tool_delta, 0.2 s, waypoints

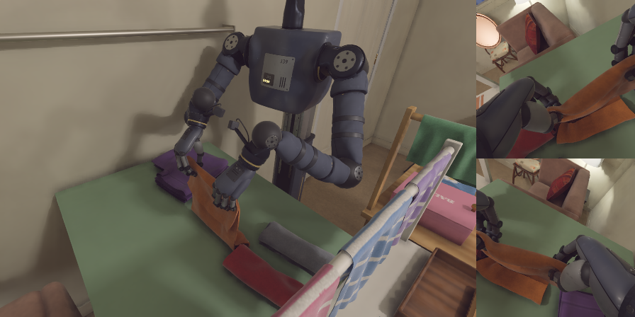R -117 444 640, 26 96 -9, -75 14 -65, 2, tips 16 42 122, 20 59 125, 4 60 124, -12 55 122, -28 56 110. L -23 465 535, -6 96 27, 75 -14 65, 1, tips 15 -42 123, 20 -59 125, 4 -57 125, -13 -53 122, -28 -54 110. Base. Camera 1441, 1 53 85, 100 -3 0

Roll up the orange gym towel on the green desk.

R496469510506500501498t503521490i500486495m500494498r500500500l500501500 L499526509494499498499t503478489i500516494m500506498r500500500 B500500500
